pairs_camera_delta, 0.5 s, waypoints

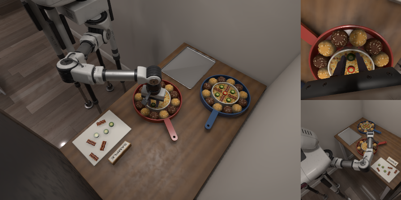R 16 20 916, 1 55 83, -97 -20 14, 30. Camera 830, 0 -54 -84

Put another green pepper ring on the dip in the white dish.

position x=-45 y=-1 z=-42 rotation rx=+0.3 ry=-4.0 rz=-5.7 grip=+7
